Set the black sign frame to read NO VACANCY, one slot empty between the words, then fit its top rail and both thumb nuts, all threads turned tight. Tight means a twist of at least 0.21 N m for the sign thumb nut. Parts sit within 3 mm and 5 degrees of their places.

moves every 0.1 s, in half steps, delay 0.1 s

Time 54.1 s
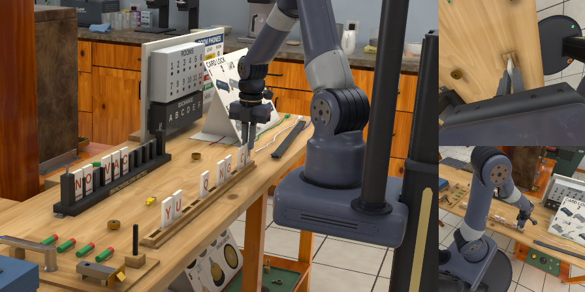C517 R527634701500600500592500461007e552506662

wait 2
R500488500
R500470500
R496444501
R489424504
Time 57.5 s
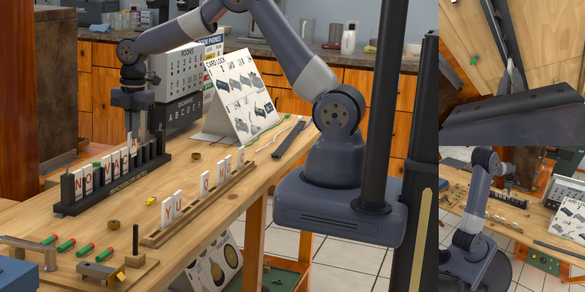C517 R447624676500600500592500461007e514522650

R502538500
R502526500
R502516500
R502506500
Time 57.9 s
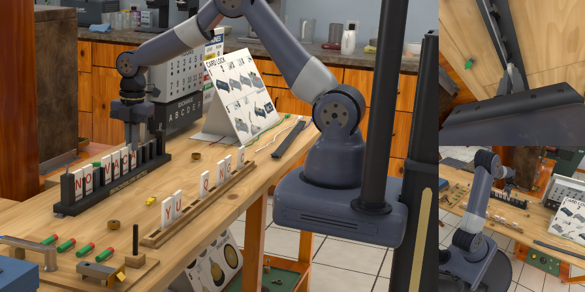C517 R447631676500600500592500461007e512525651

R502502500
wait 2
R502502500498500500519
hold
R502502500500500500500
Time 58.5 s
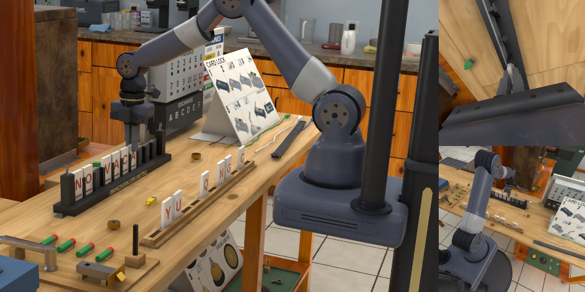C517 R447631676499600499592500461013e512525651

hold
hold
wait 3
R502484502
R504468501
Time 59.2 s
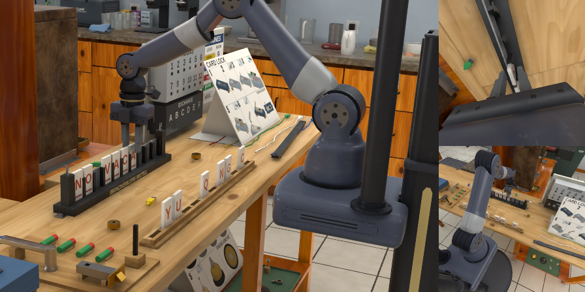C517 R447631676500600499592500461026e512525651

R513454495
R529450490
R557460479
R584472470
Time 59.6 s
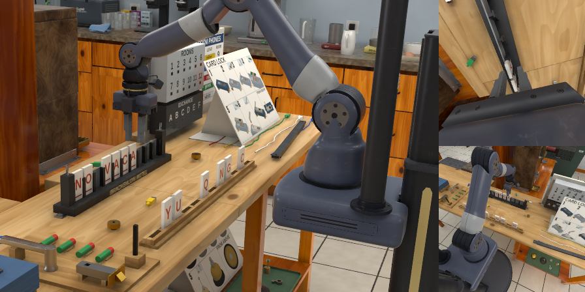C517 R451621674499600499592500461026e520517648

R597484465
R601494464
R603498464
R603498464
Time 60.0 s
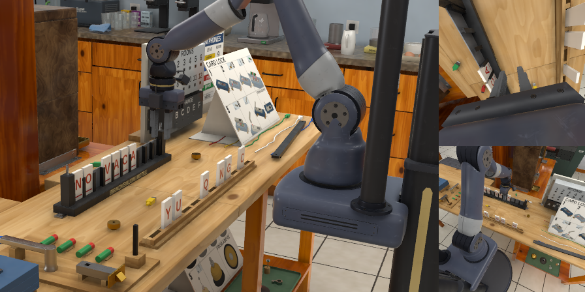C517 R472619666499600499592501461026e535506642

R603498464
R603502464
R599514465
R589528467502500500500
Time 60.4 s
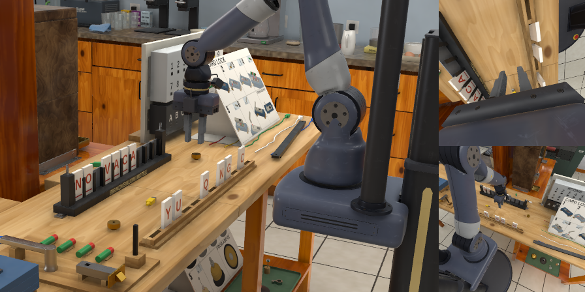C517 R495620658499600500592501461026e550500637

R567546477
R538558487
R515552495
R504536499
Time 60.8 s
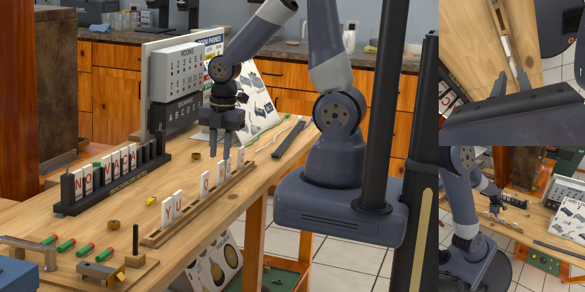C517 R507630654499600500592501461026e547501638

R502518500
hold
hold
hold
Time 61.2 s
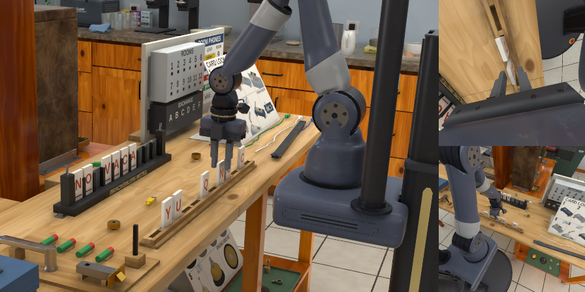C517 R507634654499600500592501461026e544501638

hold
hold
R498500502
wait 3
R500500500500500500474
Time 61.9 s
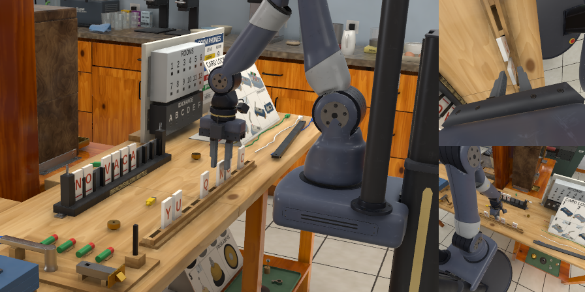C517 R507634654499600500592501461026e544502639

hold
hold
hold
hold
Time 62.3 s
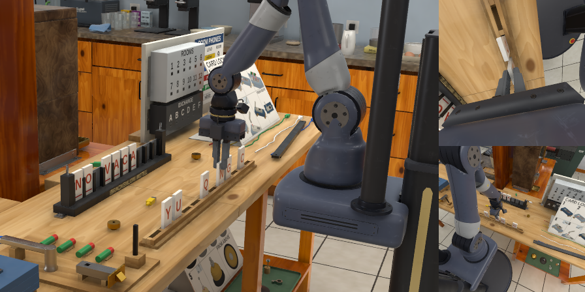C517 R506634654499600500592501461007e544502639

hold
R502492500
R502478500
R498456502
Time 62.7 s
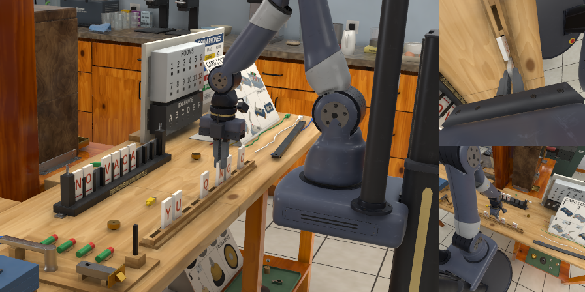C517 R507632654499600500592501461007e546501638

R491430506
R480420510
R465426517
R444444529
